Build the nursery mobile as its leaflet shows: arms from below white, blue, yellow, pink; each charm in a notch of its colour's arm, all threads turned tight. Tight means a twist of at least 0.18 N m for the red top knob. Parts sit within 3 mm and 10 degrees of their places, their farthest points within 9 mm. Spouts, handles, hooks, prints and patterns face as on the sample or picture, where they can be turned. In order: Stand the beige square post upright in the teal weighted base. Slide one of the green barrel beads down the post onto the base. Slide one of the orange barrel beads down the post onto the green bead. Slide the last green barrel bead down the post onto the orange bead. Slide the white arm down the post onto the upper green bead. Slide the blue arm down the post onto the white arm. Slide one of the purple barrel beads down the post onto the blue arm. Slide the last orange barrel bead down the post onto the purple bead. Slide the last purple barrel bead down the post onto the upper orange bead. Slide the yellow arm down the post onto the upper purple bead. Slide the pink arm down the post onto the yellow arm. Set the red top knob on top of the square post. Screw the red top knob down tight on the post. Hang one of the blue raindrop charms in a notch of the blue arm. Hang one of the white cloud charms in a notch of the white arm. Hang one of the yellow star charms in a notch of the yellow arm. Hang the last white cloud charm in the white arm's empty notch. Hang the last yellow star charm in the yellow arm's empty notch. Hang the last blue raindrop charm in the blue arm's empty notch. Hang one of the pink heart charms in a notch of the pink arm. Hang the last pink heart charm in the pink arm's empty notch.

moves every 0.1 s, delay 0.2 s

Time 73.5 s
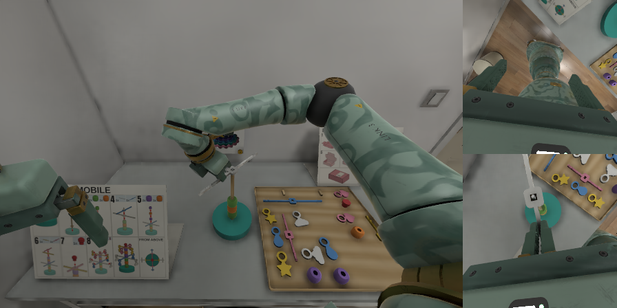C534 R490585339528590532573501432005e546526329 L439559271501600499589500546110e386497223 E473534

R500509500
R499520500
R499531500
R500537500
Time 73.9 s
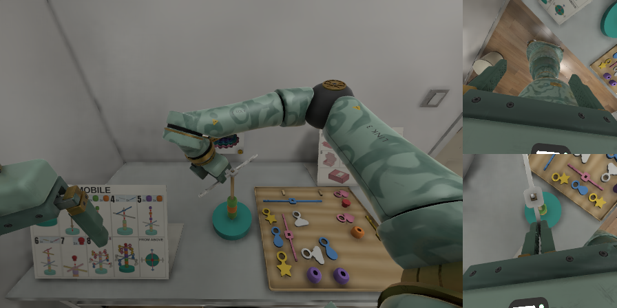C534 R490589339529590532573501432005e546529330 L439559271501600499589500546110e386497223 E473534

R500541500
R500542499500500500500
R500538499
R500531499
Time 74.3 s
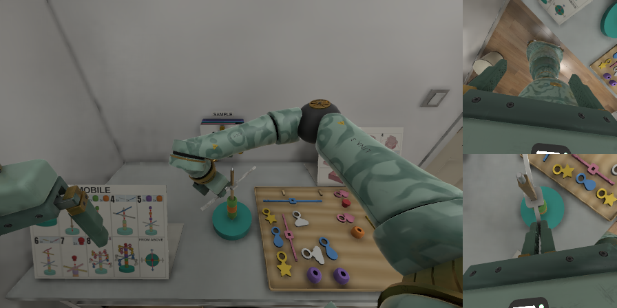C534 R490606339529590531573500432005e544540331 L439559271501600499589500546110e386497223 E473534

R500522499
R501515500500500500514
R500507500
hold
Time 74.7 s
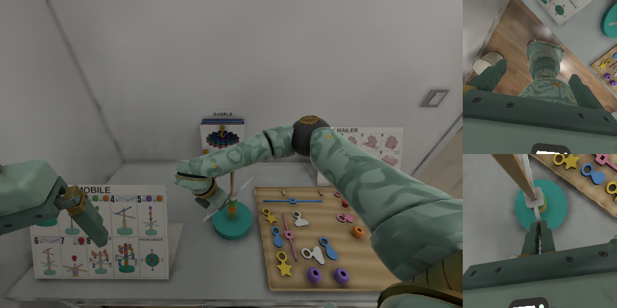C534 R489616339529590532573500432005e543546331 L439559271501600499589500546110e386497223 E473534

hold
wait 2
R497491494
R497483488500501501500
R515488487500504501500
